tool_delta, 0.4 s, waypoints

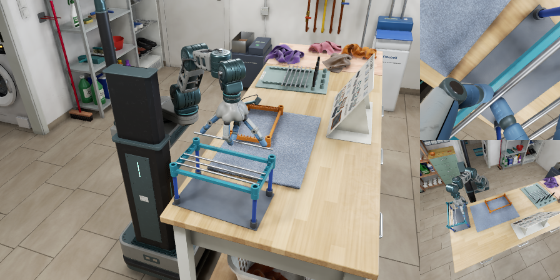R 51 723 1109, 0 100 0, -43 0 -90, 2, tips 0 -8 156, 117 0 143, 0 14 156, -117 0 144. Base. Camera 1812, -2 55 84, 100 4 0

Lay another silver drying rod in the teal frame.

R502521500500500500498t500511494i493500505m500477485r507500505 B500500499
